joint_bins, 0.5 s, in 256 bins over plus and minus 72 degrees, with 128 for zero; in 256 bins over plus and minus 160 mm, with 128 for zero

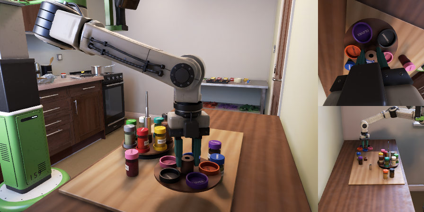R joints 54 91 -113 65 -79 70 -109, 882 -205 122, 1 0 -100, -88 -47 -1, 33. Torso joints 481. Base. Camera 1017 -684 386, -39 89 -24, 92 40 -1

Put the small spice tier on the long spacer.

135 141 131 154 131 129 180 62 128 128 128 128
